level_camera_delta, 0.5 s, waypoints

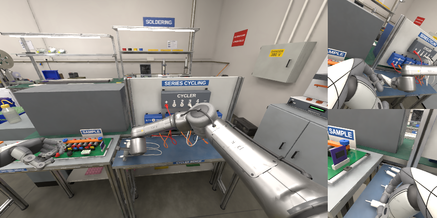R -248 574 487, -46 89 -7, -16 0 99, 0, tips 18 40 121, 20 60 122, 7 48 67, -11 47 60. L -366 318 267, 88 47 -4, 0 -9 -100, 11, tips 17 -31 122, 18 -70 123, 7 -47 80, -11 -43 71. Base. Camera 1339, 0 44 90, 100 0 0

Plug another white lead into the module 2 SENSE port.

R531405498502528499500t502519492i503483491m500500500r500501499 L500499500500500500499t500500500i500500500m500500500r500500500 B500500500
